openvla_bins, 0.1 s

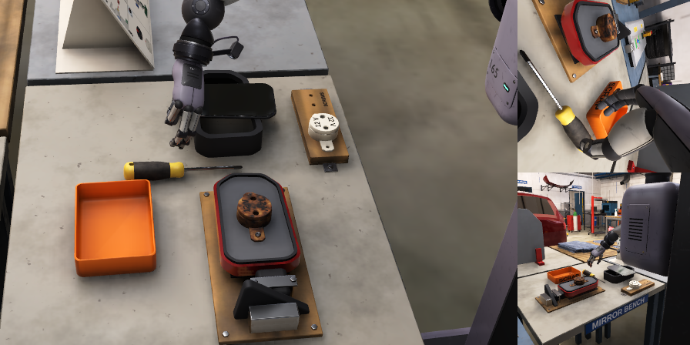R -137 -72 1389, -43 71 56, 18 67 -72, 46, tips 13 12 104, 20 71 105, 5 71 105, -8 34 54. Base. Camera 969, 6 -74 -67

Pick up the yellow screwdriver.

127 128 128 128 127 128 164 128 128 128 128 128 128 128 128 128 128 128 128 128 128 128
